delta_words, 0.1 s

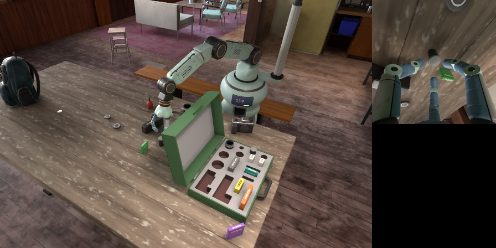R -119 824 1033, -11 98 -19, -51 -22 -83, 42, tips 0 -29 147, 25 14 147, -25 15 146. Base. Camera 921, 1 60 80, 100 -1 0

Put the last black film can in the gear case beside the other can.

R left 1 down 6 near 2 tipaway 0 close 1t500500500i500500500m500500500 B500500500
